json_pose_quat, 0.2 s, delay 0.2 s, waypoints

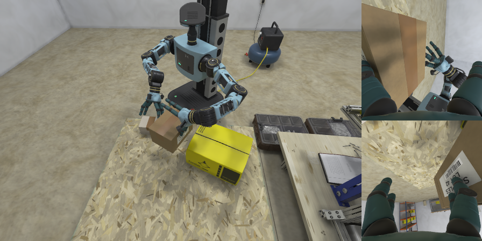R 551 232 301, 53 38 -76, -42 90 15, 112, tips 19 -66 131, 19 66 131, -19 66 131, -19 -66 131. L 507 391 384, 27 -80 -54, 16 -51 84, 112, tips 19 95 113, 19 -95 112, -19 -95 112, -19 95 113. Camera 801 873 1004, -38 -54 -75, -79 61 -3
{"right": {"position": [0.551, 0.232, 0.301], "rotation": [0.313, -0.178, 0.922, 0.144], "gripper": 0.112, "thumb": [0.019, -0.066, 0.131], "index": [0.019, 0.066, 0.131], "middle": [-0.019, 0.066, 0.131], "ring": [-0.019, -0.066, 0.131]}, "left": {"position": [0.507, 0.391, 0.384], "rotation": [0.475, 0.866, 0.138, 0.079], "gripper": 0.112, "thumb": [0.019, 0.095, 0.113], "index": [0.019, -0.095, 0.112], "middle": [-0.019, -0.095, 0.112], "ring": [-0.019, 0.095, 0.113]}}

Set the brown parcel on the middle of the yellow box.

{"right": {"position": [0.475, 0.290, 0.311], "rotation": [0.292, -0.207, 0.899, 0.253], "index": [0.019, 0.085, 0.121], "middle": [-0.019, 0.085, 0.121]}, "left": {"position": [0.432, 0.430, 0.406], "rotation": [0.494, 0.855, 0.136, 0.083], "index": [0.019, -0.089, 0.116], "middle": [-0.019, -0.089, 0.117]}}
